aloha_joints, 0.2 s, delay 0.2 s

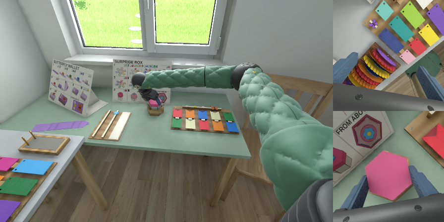R joints 86 41 -99 88 -119 91 -68, 908 -315 84, 21 -44 -87, -88 -48 3, 72. L joints -60 79 89 125 102 -116 27, 434 612 378, 0 0 -100, 0 -100 0, 110. Torso joints 560. Head -25 37. Camera 138 -34 624, 72 -34 -60, -43 -90 1
[-1.050, 1.378, 1.547, 2.187, 1.783, -2.019, 0.473, 1.00, 1.509, 0.707, -1.721, 1.542, -2.084, 1.588, -1.189, 0.66, 0.560, -0.441, 0.642]

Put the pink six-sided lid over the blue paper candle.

[-1.050, 1.378, 1.547, 2.186, 1.782, -2.019, 0.472, 1.00, 1.489, 0.723, -1.699, 1.542, -2.061, 1.542, -1.192, 0.62, 0.560, -0.440, 0.642]
